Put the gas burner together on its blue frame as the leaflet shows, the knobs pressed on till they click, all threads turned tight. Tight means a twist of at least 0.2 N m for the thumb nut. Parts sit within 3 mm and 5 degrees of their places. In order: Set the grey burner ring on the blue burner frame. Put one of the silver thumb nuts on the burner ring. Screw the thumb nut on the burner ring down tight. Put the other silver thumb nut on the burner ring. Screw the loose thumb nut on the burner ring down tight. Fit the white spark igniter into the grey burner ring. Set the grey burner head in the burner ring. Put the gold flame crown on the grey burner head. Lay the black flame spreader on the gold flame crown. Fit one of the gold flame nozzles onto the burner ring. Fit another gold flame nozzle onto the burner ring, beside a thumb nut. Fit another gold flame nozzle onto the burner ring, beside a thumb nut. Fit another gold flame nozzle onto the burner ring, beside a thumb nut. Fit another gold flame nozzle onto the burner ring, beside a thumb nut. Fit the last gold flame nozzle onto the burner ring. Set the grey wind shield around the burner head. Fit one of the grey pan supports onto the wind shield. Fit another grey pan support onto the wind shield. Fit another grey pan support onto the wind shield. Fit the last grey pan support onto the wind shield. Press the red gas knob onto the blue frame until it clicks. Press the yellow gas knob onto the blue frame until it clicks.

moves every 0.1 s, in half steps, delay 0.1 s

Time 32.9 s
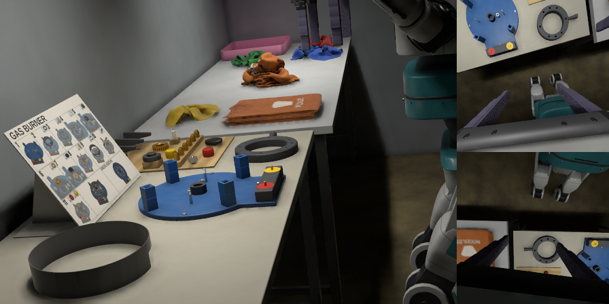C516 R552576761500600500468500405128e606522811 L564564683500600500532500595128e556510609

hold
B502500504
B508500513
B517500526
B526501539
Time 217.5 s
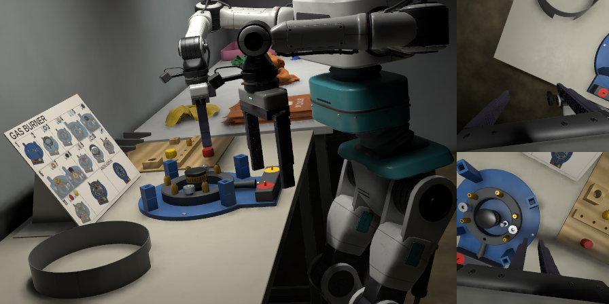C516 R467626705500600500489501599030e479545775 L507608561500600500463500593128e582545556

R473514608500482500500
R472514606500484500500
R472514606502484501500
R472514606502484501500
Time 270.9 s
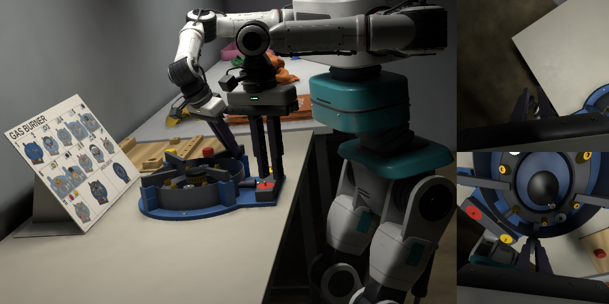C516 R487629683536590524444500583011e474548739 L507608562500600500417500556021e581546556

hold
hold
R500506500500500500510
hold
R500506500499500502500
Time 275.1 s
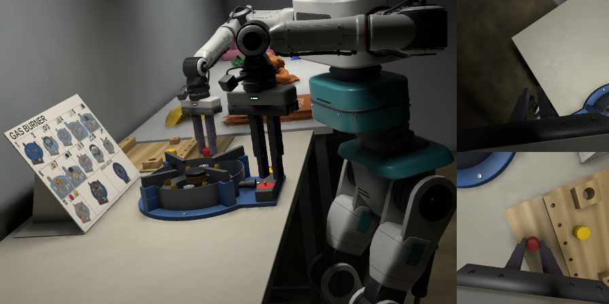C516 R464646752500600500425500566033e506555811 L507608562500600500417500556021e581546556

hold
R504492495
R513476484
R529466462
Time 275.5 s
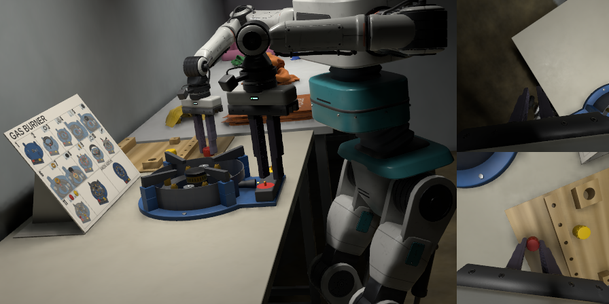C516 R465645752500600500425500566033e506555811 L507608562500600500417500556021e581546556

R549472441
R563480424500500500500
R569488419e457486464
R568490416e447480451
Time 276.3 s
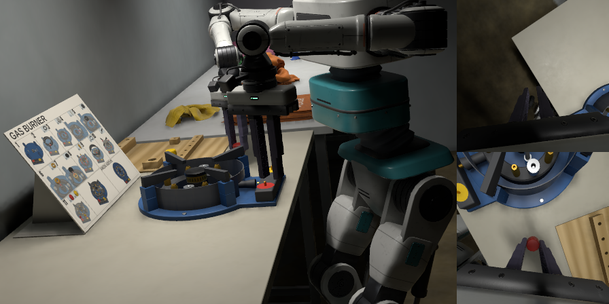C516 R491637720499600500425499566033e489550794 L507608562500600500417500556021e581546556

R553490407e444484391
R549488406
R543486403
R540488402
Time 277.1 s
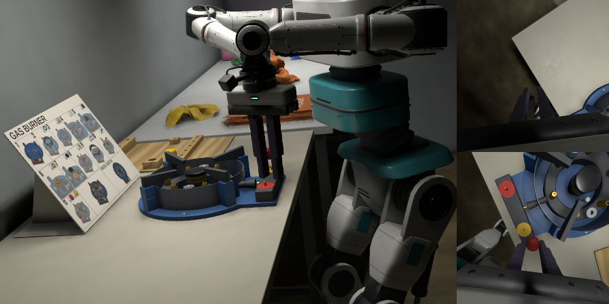C516 R509632678500600501425499566033e474546744 L507608562500600500417500556021e581546556

R500486393
R490486396
R482488399
R480498413
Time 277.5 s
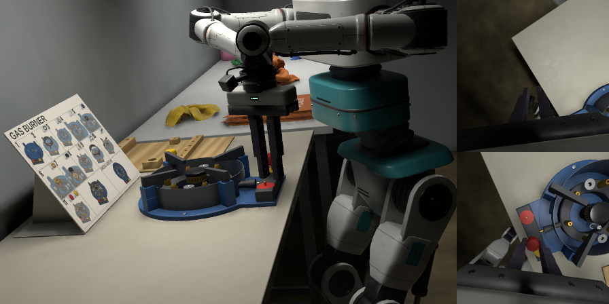C516 R509629655500600501425500566033e477546724 L507608562500600500417500556021e581546556

R483512438
R488516467
hold
R498502499
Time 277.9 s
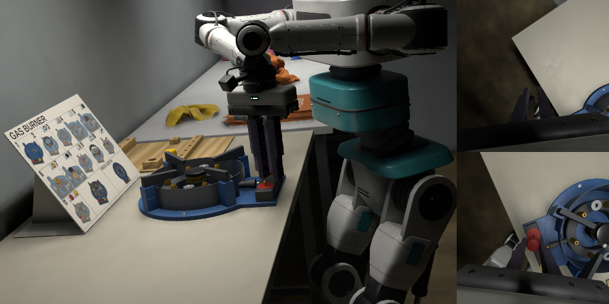C516 R506631643500600500425500566033e481549713 L507608562500600500417500556021e581546556

hold
hold
R492510492
R484518487
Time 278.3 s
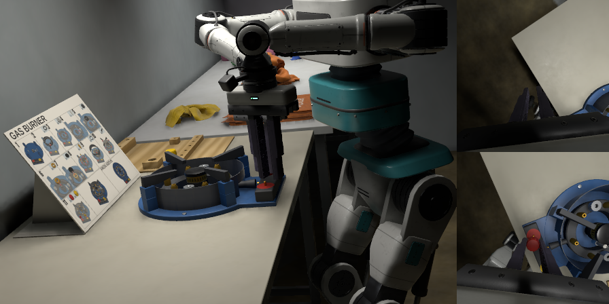C516 R506631643500600500425500566033e481549713 L507608562500600500417500556021e581546556

R488524488
R497526497
R500526500
R500526500
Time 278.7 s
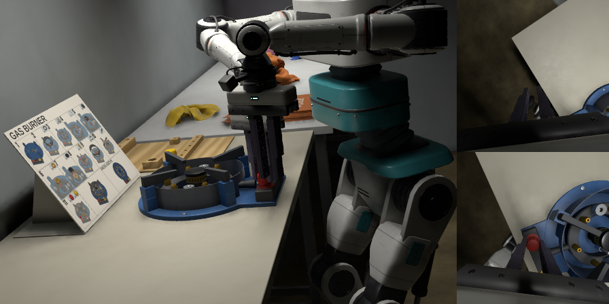C516 R504636641500600500425500566033e482552712 L507608562500600500417500556021e581546556

R500526500
R500530500
R500532500500500500500
hold
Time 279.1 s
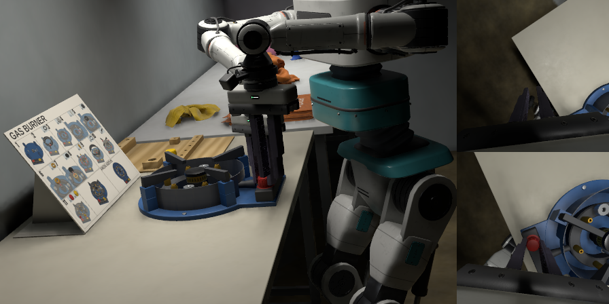C516 R504638641499600499425500566033e482553711 L507607562500600499417500556021e581546556

hold
hold
R499510502
R499498502
R499494502
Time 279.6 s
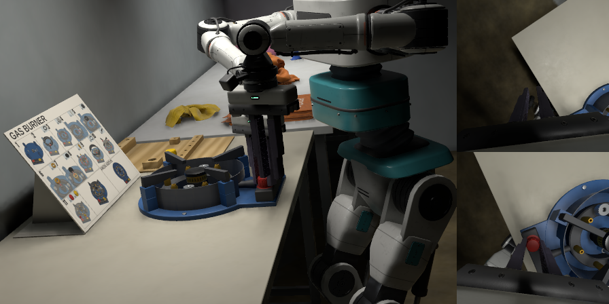C516 R504638641499600499425500566033e482554711 L507608562500600500417500556021e581546556

hold
R500494500
hold
R500494500500500500510
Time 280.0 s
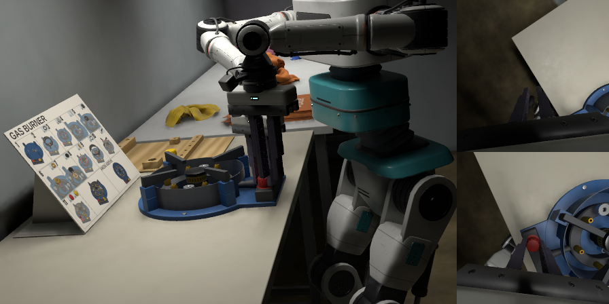C516 R504638641499600499425500566033e482554711 L507608561500600500417500556021e581546556

hold
hold
hold
R501496503
R501476503
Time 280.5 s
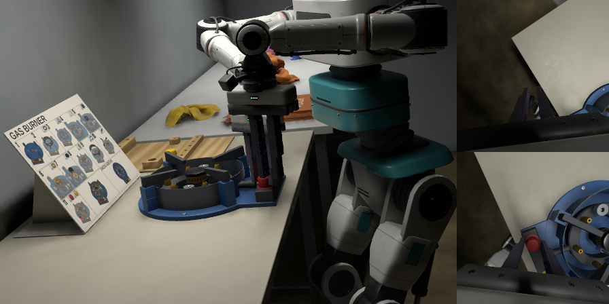C516 R504637641499600499425500566043e482553712 L507608562500600500417500556021e581546556

R498448504
R491424516500502500500
R481414533501508498503
R466428559501512498500
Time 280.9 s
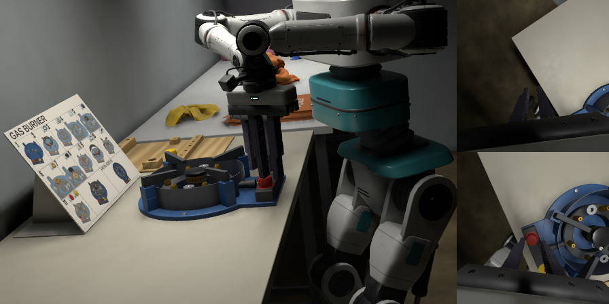C516 R503627643499600499425500566043e481547714 L507608562500600500417500556021e581546556

R455452581500516500500
R448480591500520500500
R447500595503520499500
R446512597503520499500e490500600
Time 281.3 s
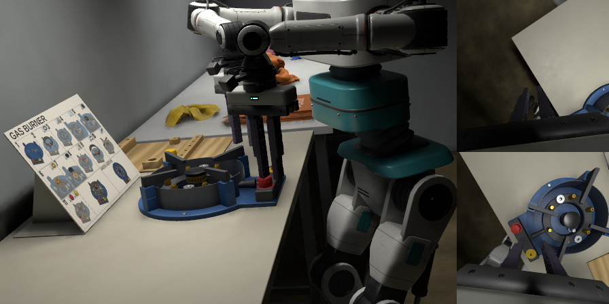C516 R494616658499600498434501575046e476541732 L507608562500600500417500556021e581546556

R446518597502520501500e497502599
R447522595502518501500e502510598
R447524595503518499500e507514596
R449524595501520498500
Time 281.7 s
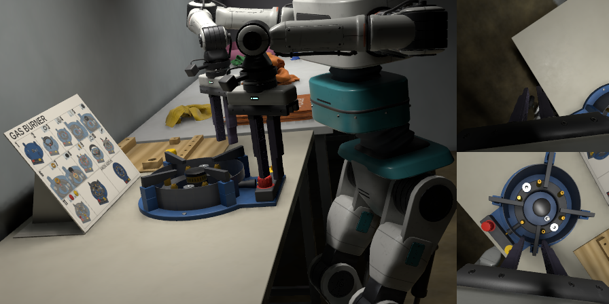C516 R482619679499600499445500584046e475542754 L507608562500600500417500556021e581546556

R449522595500520500500
R447522595502520501500
R447524595502520501500
R447524595502520501500
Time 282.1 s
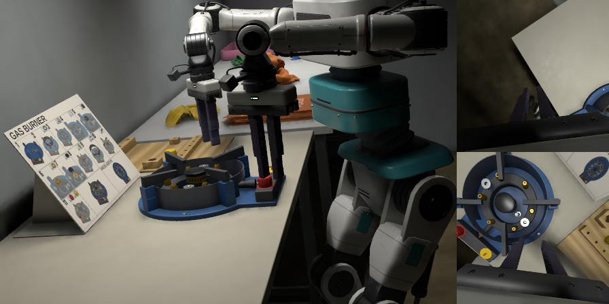C516 R470624700500600499458501591046e479546775 L507608562500600500417500556021e581546556

R447522595502518501500e534510564
R447522595502518501500
R447522595500520500500
R447524595501520498500
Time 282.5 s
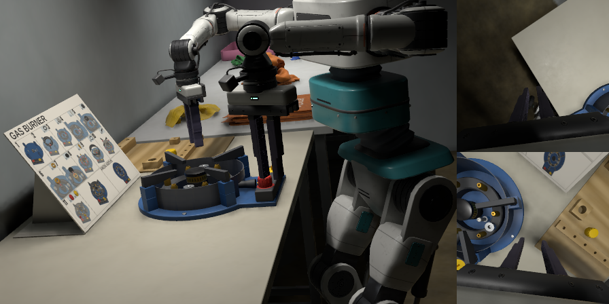C516 R458629720500600499472500596046e486550790 L507608562500600500417500556021e581547556

R447522595502520501500
R447522595502520501500
R447522595502520501500
R447522593502518501500e518502519
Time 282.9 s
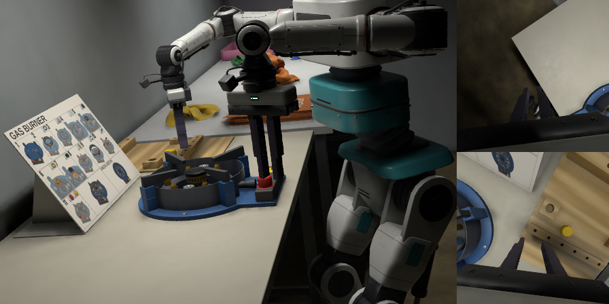C516 R446634741500600500487500599046e493553799 L507608562500600500417500556021e581547556

R450522587502518501500
R459516572501514503500
R472512551499510502500
R486506527500506500500
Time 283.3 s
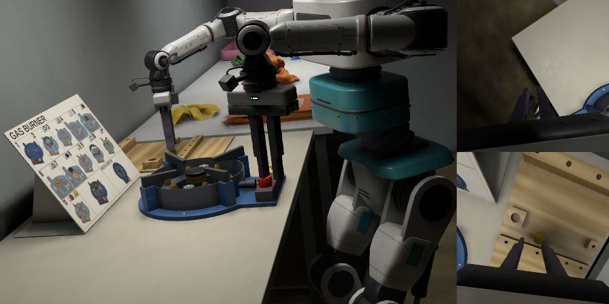C516 R436639759500600500500500600046e496555802 L507608562500600500417500556021e581547556

hold
hold
hold
hold
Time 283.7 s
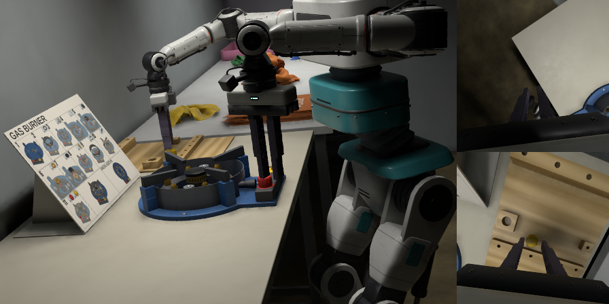C516 R434639763500600500502500600046e496555802 L507608562500600500417500556021e581547556

hold
R502514496
R502528494
R502532496
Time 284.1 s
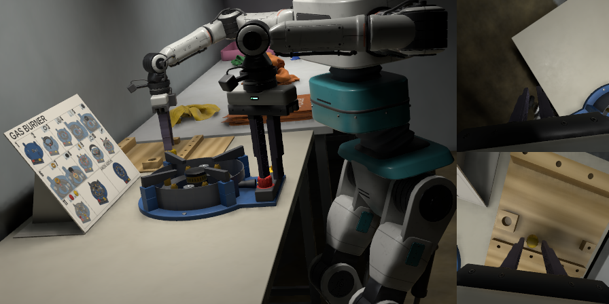C516 R434641762500600500502500600046e496555802 L507608562500600500417500556021e581547556

R502528501
R500516500
hold
R500500500
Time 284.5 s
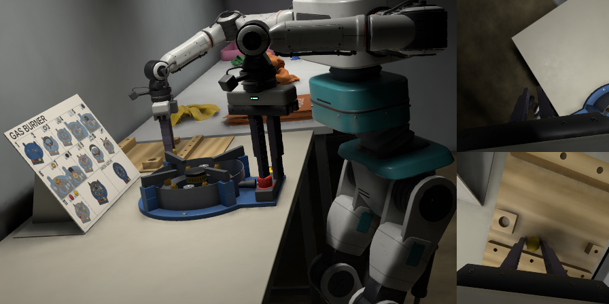C516 R434646762500600500502500600046e495557801 L507608562500600500417500556021e581547556

R502500501500500500460
R500500500500500500460
R500500500500500500460
hold
R500500500500500500490
R499500502500500500490
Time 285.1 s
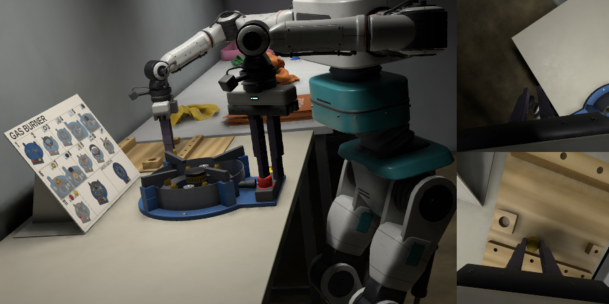C516 R434646762500600500502500600032e495557801 L507608562500600500417500556021e581547556

R500496500500500500490
R503476497
R508452491
R529440473500496500500
R552444450500494500500
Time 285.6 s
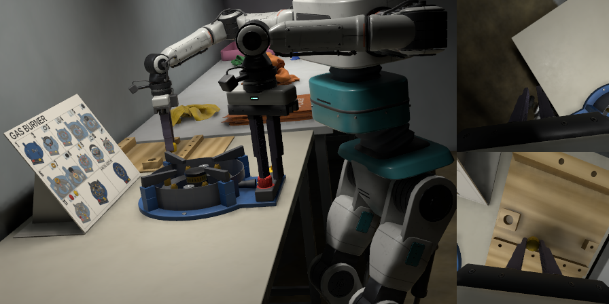C516 R436639761500600500502500600032e496556802 L507608562500600500417500556021e581547556

R567462435500494500500
R574482427501492498500e502486501
R577492426501492498500
R576494424499492497500
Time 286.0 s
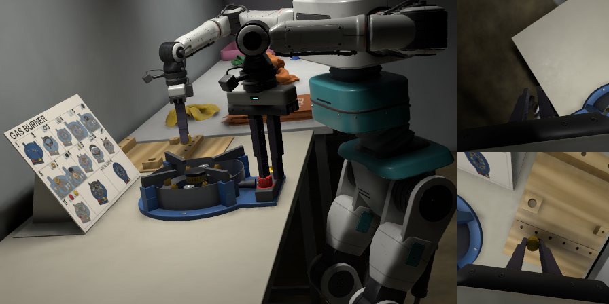C516 R451632747499600501496499600032e498553804 L507608562500600500417500556021e581546556

R577496422499492497500
R577496422498492499500
R575496421498492499500
R571494419499492497500
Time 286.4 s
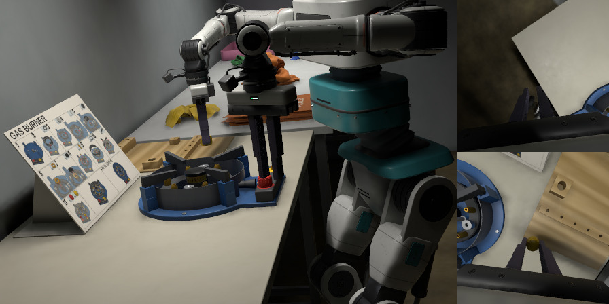C516 R468631730499600500491500600032e494552801 L507608562500600500417500556021e581546556

R570494417501490498500e453486441
R570494417500490500500e453484432
R568494416498492499500e455484427
R568494416498492499500
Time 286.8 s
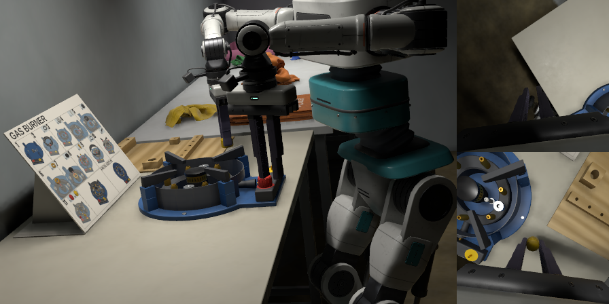C516 R483630712499600501484499599032e485549788 L507608562500600500417500556021e581546556

R565494414498490499500
R564494412499490497500
R562494411499490497500
R560494410498490499500e481492386
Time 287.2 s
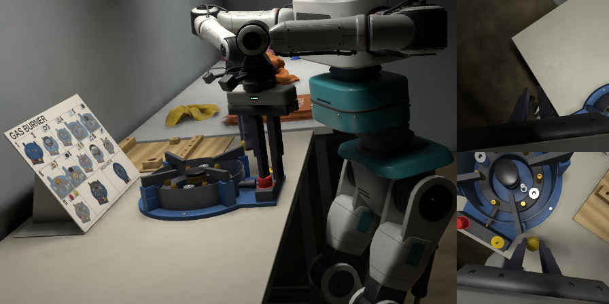C516 R497628694500600501477499597032e476547767 L507608562500600499417500556021e581546556

R558496410498490499500e491488389
R552498413498490499500e500496393
R538510436498492499500
R524518460498494499500
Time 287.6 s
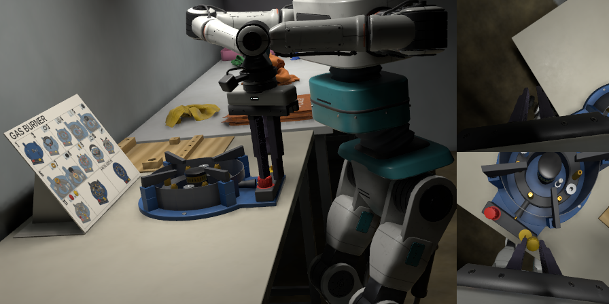C516 R510628675500600501470499595032e474546742 L507608561500600500417500556021e581547556

R512516481
hold
R500500500
hold
